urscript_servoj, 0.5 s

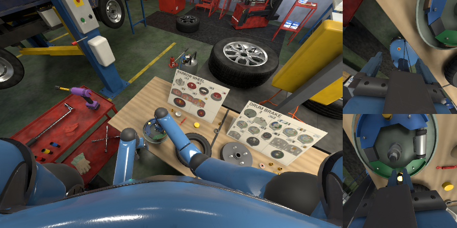R joints -37 19 79 0 -98 -22, 456 70 96, 0 0 -100, 86 -51 0, 16. L joints 0 -17 122 0 -104 9, 325 216 105, 0 0 -100, 16 -99 0, 94. Torso joints 840. Base. Camera 99 3 892, 53 2 -85, 3 -100 0
servoj([-0.6485, 0.3314, 1.3736, 0.0024, -1.7083, -0.3903]) # right
rq_move(210) # right
servoj([0.0033, -0.3052, 2.1219, 0.0030, -1.8128, 0.1617]) # left
rq_move(0) # left
set_torso([0.840])
set_base([0.000, 0.000, 0.0000])

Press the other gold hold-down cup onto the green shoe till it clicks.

servoj([-0.6459, 0.3366, 1.2996, 0.0028, -1.6401, -0.3927]) # right
rq_move(255) # right
servoj([0.0044, -0.3002, 2.1166, 0.0032, -1.8141, 0.1607]) # left
